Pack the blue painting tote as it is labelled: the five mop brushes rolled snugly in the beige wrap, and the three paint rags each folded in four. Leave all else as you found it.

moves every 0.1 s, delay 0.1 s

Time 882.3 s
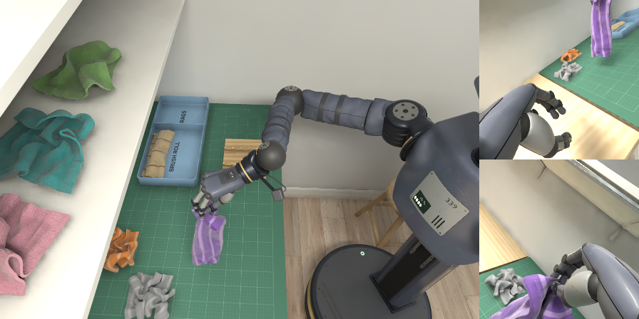C552 R475689362456588483418453467000t515542623i523556625m505555624r490543556l478542551e537678454 L513726269490594534587524458029t515475624i523431625m507430625r490460566l478461559e616677234

B495500485
B495500486
B496500487
B496500487
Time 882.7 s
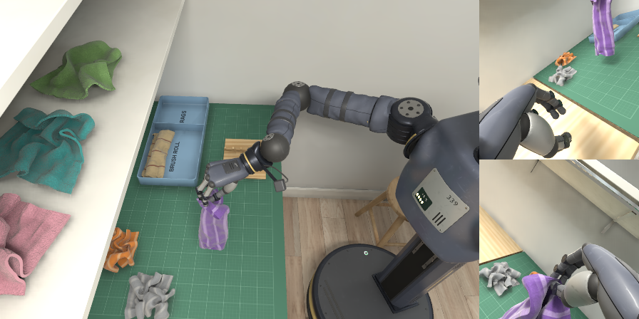C552 R477689370455588485417453471000t515542623i523556625m505555624r490543556l478542551e543678459 L511726275491594534586524454029t515475624i523431625m507430625r490460566l478461559e612677236

B496500488
B497500490
B498500492
B498500493
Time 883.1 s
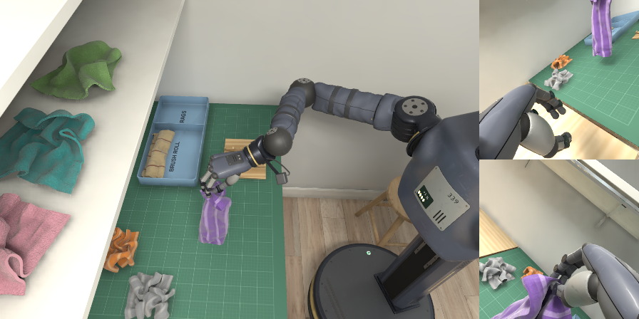C552 R478688376455588486416453474000t515542623i523556625m505555624r490543556l478542551e548678463 L509726281492594534584525451029t515475624i523431625m507430625r490460566l478461559e609677238

B498500494
B498500496
B499500497
hold
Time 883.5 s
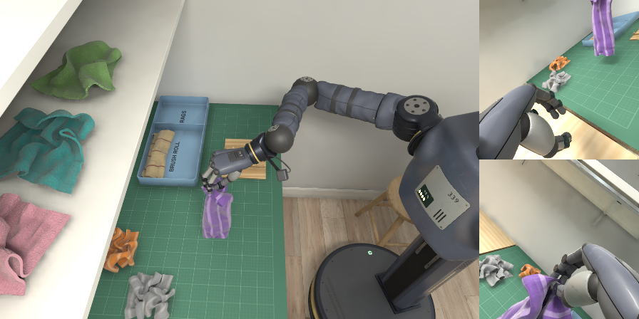C552 R479689379455588487415453475000t515542623i523556625m505555624r490543556l478542551e550678465 L508726283493594534583524450029t515475624i523431625m507430625r490460566l478461559e607677239

hold
hold
hold
hold
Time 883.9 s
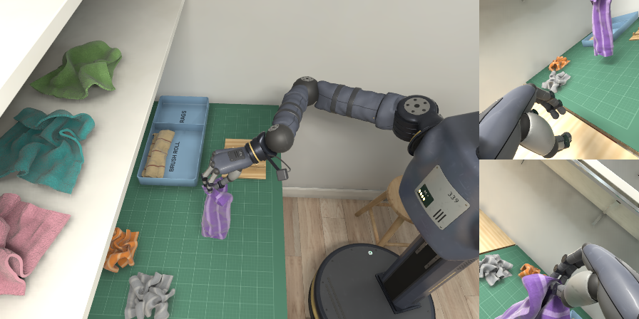C552 R479689380455588487415453475000t515542623i523556625m505555624r490543556l478542551e551678466 L508727283493594534583524450029t515475624i523431625m507430625r490460566l478461559e607677239

hold
hold
hold
hold
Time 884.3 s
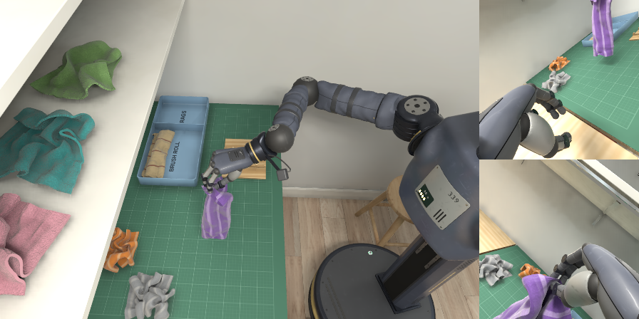C552 R479689380455588487415453475000t515542623i523556625m505555624r490543556l478542551e550678466 L508726283493594534583524450029t515475624i523431625m507430625r490460566l478461559e607677239

hold
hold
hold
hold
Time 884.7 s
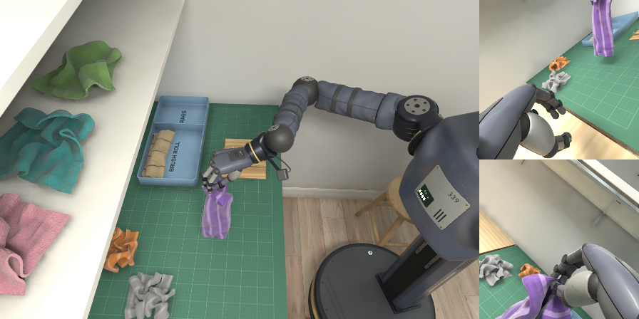C552 R479689380455588487415453475000t515542623i523556625m505555624r490543556l478542551e550678466 L508726283493594534583525450029t515475624i523431625m507430625r490460566l478461559e607677239

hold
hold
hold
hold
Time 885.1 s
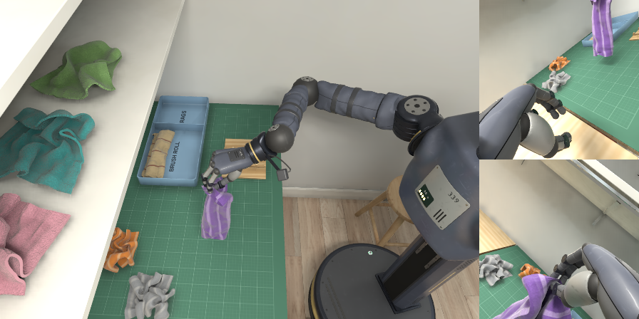C552 R479689380455588487415453475000t515542623i523556625m505555624r490543556l478542551e550678466 L508726283493594534583525450029t515475624i523431625m507430625r490460566l478461559e607677239

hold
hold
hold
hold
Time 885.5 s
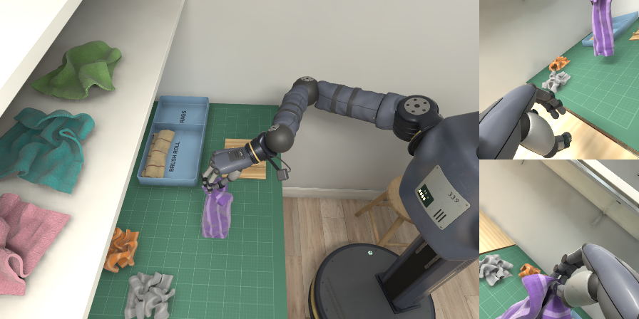C552 R479689380455588487415453475000t515542623i523556625m505555624r490543556l478542551e550678466 L508726283493594534583525450029t515475624i523431625m507430625r490460566l478461559e607677239

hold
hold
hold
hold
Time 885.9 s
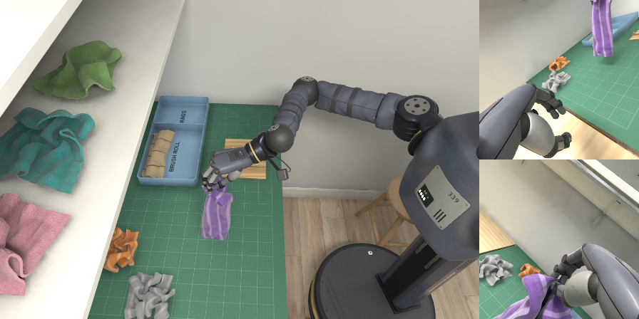C552 R479689380455588487415453475000t515542623i523556625m505555624r490543556l478542551e550678466 L508726283493594534583525450029t515475624i523431625m507430625r490460566l478461559e607677239

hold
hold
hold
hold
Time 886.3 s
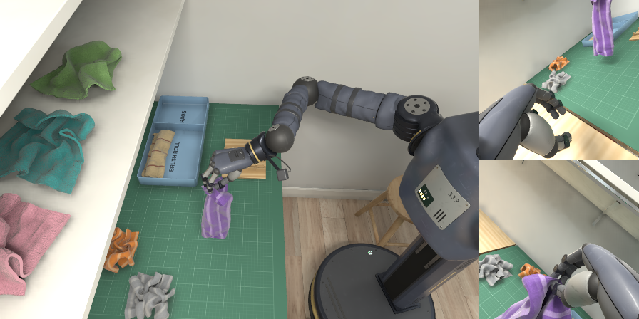C552 R479689380455588487415453475000t515542623i523556625m505555624r490543556l478542551e550678466 L508726283493594534583525450029t515475624i523431625m507430625r490460566l478461559e607677239

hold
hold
B500500494
B501500481
R500500501 L500500501 B501500468
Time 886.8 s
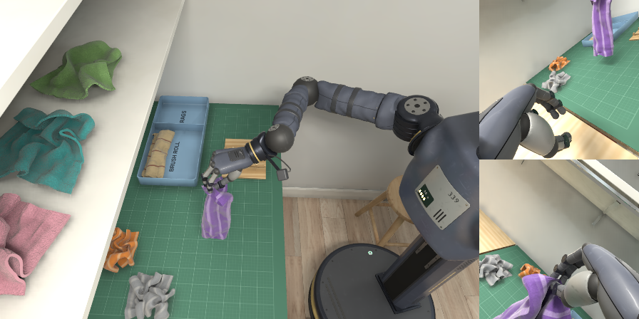C552 R479689380455588487415453476000t515542623i523556625m505555624r490543556l478542551e551678466 L508726284493594535583525450029t515475624i523431625m507430625r490460566l478461559e607677239

B501500466
R500500503 B500500478
R501499500 B500500492
R501499496 B500500499
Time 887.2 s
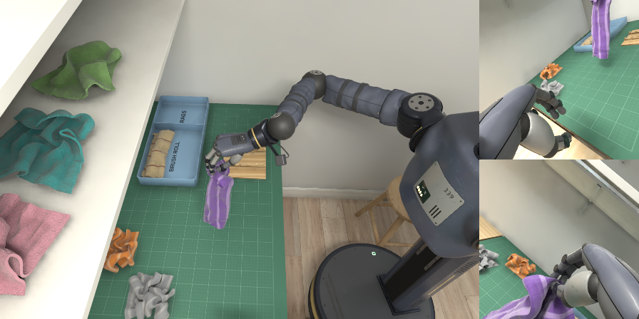C552 R480689396454588491413453483000t515542623i523556625m505555624r490543556l478542551e559677474 L500727297496594535578524443029t515475624i523431625m507430625r490460566l478461559e595677243

B500500499
B500500496
B500500494
B501500492
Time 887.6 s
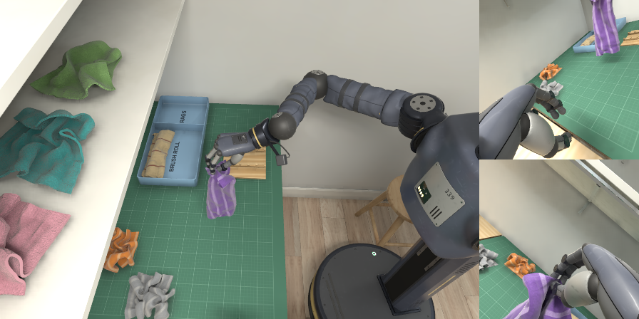C552 R480689395454588491413453484000t515542623i523556625m505555624r490543556l478542551e560678474 L500727297496594535578525442029t515475624i523431625m507430625r490460566l478461559e594677243

B501500491
L500500499 B500500489
B500500488
B500500487
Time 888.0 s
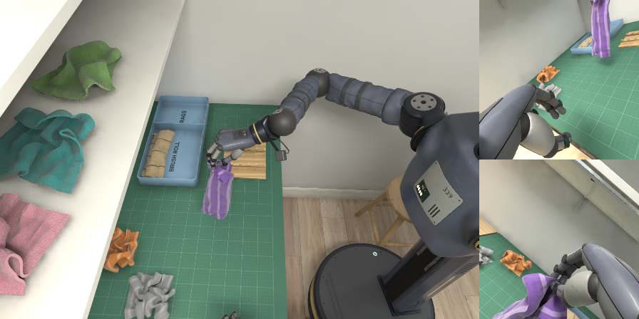C552 R481689400454588493413453486000t515542623i523556625m505555624r490543556l478542551e562678477 L498727301497594535576524440029t515475624i523431625m507430625r490460566l478461559e591677245

B500500486
B500500486
B501500485
B501500484
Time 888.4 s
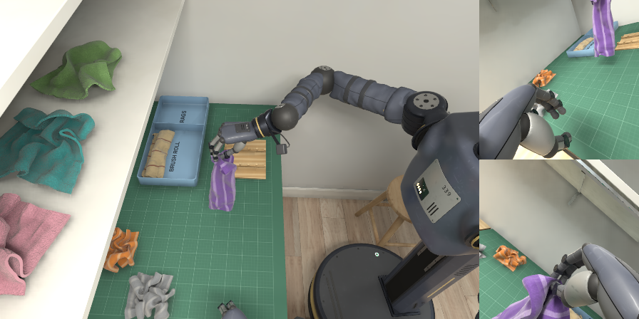C552 R482689407453588494412453490000t515542623i523556625m505555624r490543556l478542551e567678480 L495726307499594535574524437029t515475624i523431625m507430625r490460566l478461559e586677247

B501500483
B500500483
B500500482
B500500482
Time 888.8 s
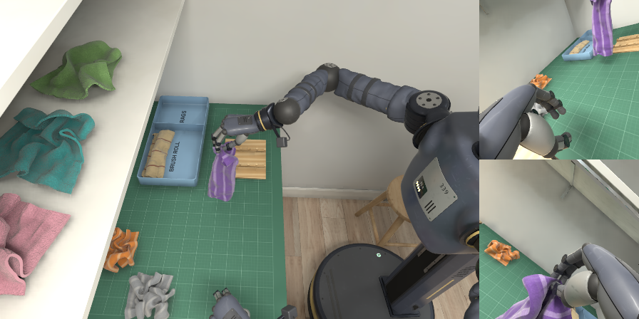C552 R484689415453588497412453494000t515542623i523556625m505555624r490543556l478542551e572678484 L492727315501594535571524433029t515475624i523431625m507430625r490460566l478461559e579677250

B501500482
B501500483
R500500500 B501500483
B500500483
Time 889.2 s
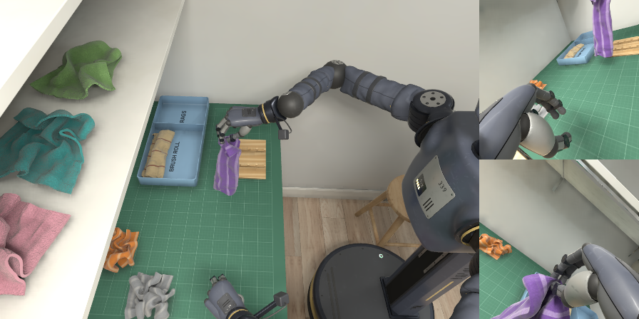C552 R486689424453588499412453499000t515542623i523556625m505555624r490543556l478542551e578678488 L489726323503594535567524430029t515475624i523431625m507430625r490460566l478461559e573677254

B500500483
B500500484
B501500485
B501500486
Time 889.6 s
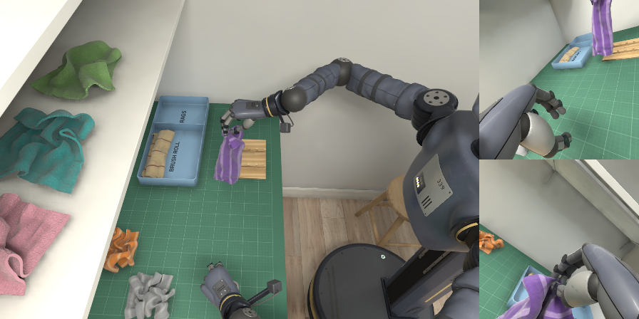C552 R489689432453588502412453503000t515542623i523556625m505555624r490543556l478542551e584678491 L487726331504594535563525426029t515475624i523431625m507430625r490460566l478461559e567677258

B500500487
B500500488
B500500489
B501500490
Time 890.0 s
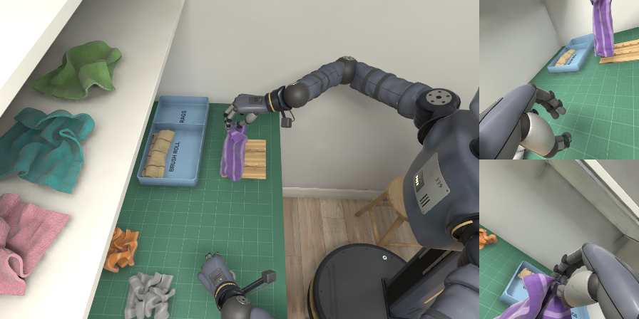C552 R492689438453588504412453507000t515542623i523556625m505555624r490543556l478542551e589678494 L485727338506594535560524424029t515475624i523431625m507430625r490460566l478461559e562677262

B500500491
B500500493
B500500495
B500500496
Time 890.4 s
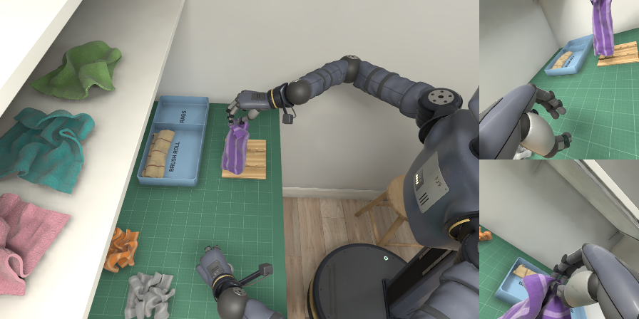C552 R493689443453588505412453509000t515542623i523556625m505555624r490543556l478542551e592678495 L484727342507594534558524422029t515475624i523431625m507430625r490460566l478461559e559677264

hold
hold
hold
hold
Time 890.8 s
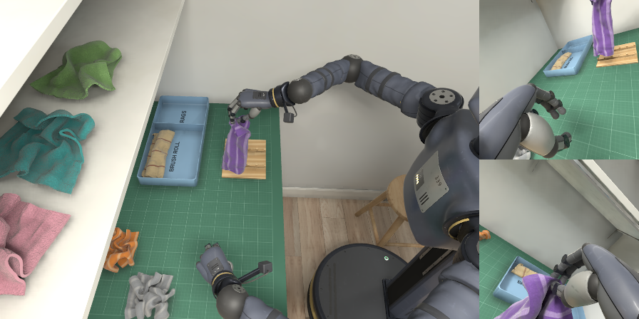C552 R494689444453588505412453510000t515542623i523556625m505555624r490543556l478542551e593678496 L484726344507594534557524422029t515475624i523431625m507430625r490460566l478461559e558677265

hold
hold
hold
hold
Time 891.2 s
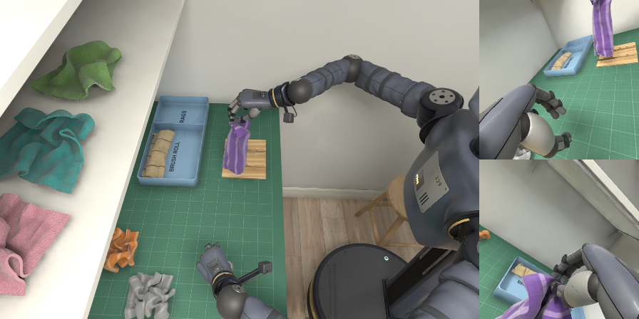C552 R494689444453588505412453510000t515542623i523556625m505555624r490543556l478542551e593678496 L484726344507594534557525422029t515475624i523431625m507430625r490460566l478461559e558677265

hold
hold
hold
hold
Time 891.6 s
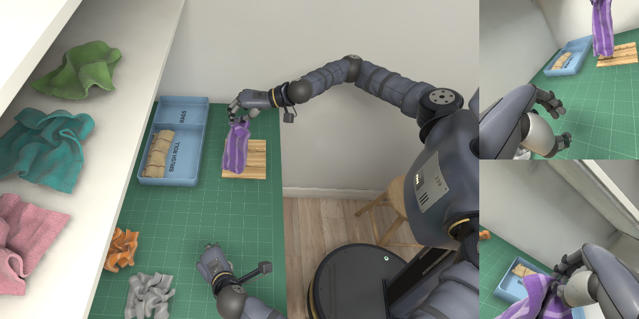C552 R494689444453588505412453510000t515542623i523556625m505555624r490543556l478542551e593678496 L484726343507594534558525422029t515475624i523431625m507430625r490460566l478461559e559677264

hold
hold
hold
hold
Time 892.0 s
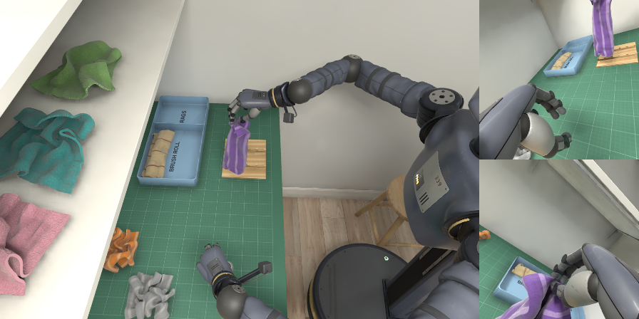C552 R494689444453588505412453510000t515542623i523556625m505555624r490543556l478542551e593678496 L484726343507594534558525422029t515475624i523431625m507430625r490460566l478461559e559677264

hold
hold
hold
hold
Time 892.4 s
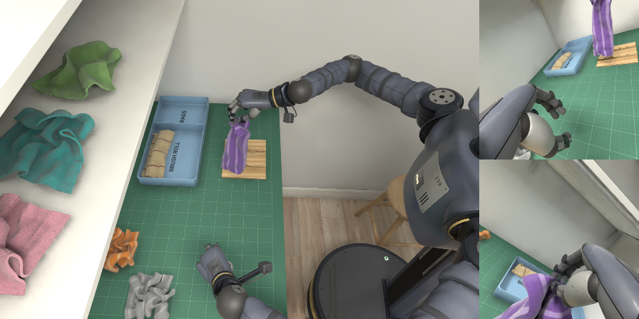C552 R494689444453588505412453510000t515542623i523556625m505555624r490543556l478542551e593678496 L484726343507594534558525422029t515475624i523431625m507430625r490460566l478461559e559677264

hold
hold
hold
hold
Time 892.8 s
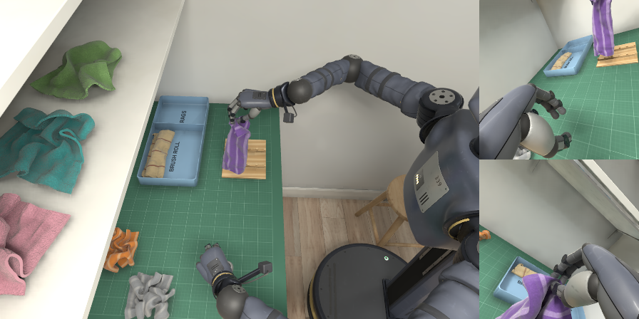C552 R494689444453588505412453510000t515542623i523556625m505555624r490543556l478542551e593678496 L484726343507594534558525422029t515475624i523431625m507430625r490460566l478461559e559677264

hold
B503500500
B512500500
B520500500
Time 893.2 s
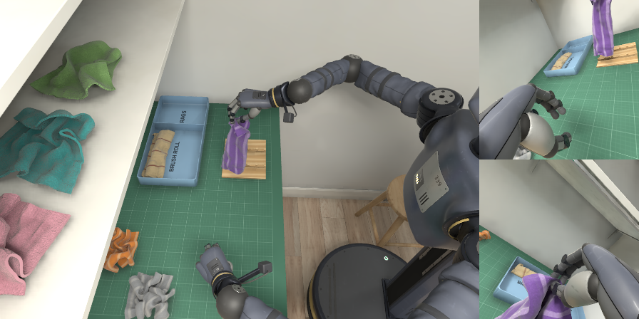C552 R494688444453588505412453510000t515542623i523556625m505555624r490543556l478542551e593678496 L484726344507594534557525422029t515475624i523431625m507430625r490460566l478461559e558677265

B519500500
B510500498
B506500487
B508500469
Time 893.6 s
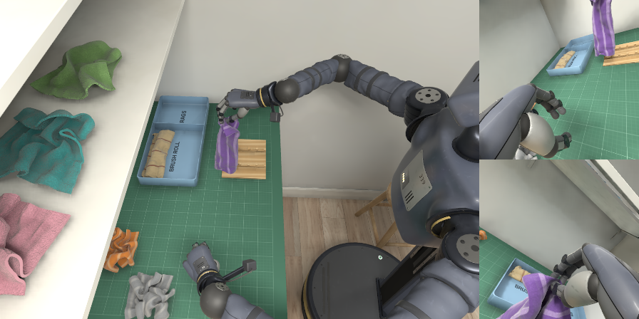C552 R485690446454589505412454510000t515542623i523556625m505555624r490543556l478542551e586678497 L475728345508594534557524422029t515475624i523431625m507430625r490460566l478461559e551677266

R504497502 L503497502 B514499452
R497503505 B518499442
B520499440
L499501501 B518499445
